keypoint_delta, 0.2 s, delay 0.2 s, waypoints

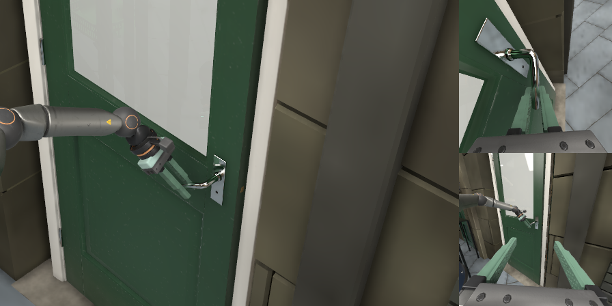R -36 1037 655, 13 7 99, 99 8 -13, 80. L -9 1196 1298, 64 76 -8, -44 28 -85, 15. Camera 2061, 5 64 77, 100 -7 0

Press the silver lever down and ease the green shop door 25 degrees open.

R501500500 L453491460478514514470522486
